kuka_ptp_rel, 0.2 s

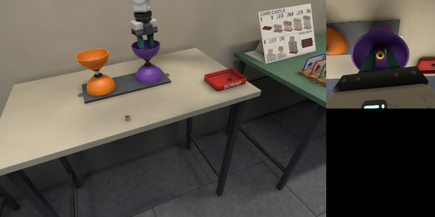R joints 34 75 -94 86 -105 86 46, 820 113 142, 0 0 -100, 13 -99 0, 33. Torso joints 547. Base. Camera 20 346 461, 74 -27 -61, -38 -93 -5

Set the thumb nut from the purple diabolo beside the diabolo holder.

PTP_REL {A1 0.19, A2 -1.18, A3 1.34, A4 0.12, A5 -1.24, A6 1.20, A7 22.35}
